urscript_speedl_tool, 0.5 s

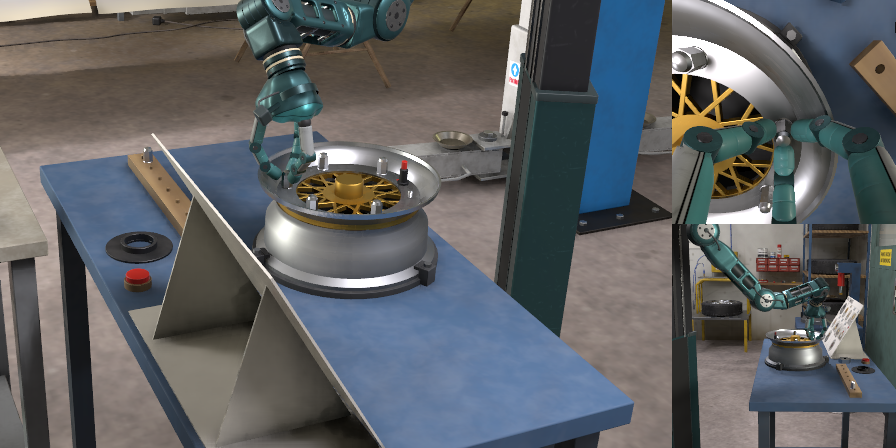R -44 680 1576, 0 100 0, -61 0 80, 16, tips 0 -17 151, 14 8 151, -14 8 152. Base. Camera 813, 2 44 90, 100 -4 0

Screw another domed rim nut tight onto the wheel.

speedl(in_tool([0.000, 0.000, 0.015, -0.01, 0.00, 0.83]), a=5)
rq_move(255)
set_thumb([0.000, 0.041, -0.023])
set_index([-0.049, -0.030, -0.035])
set_middle([0.050, -0.030, -0.037])
set_base([0.000, 0.000, 0.000])
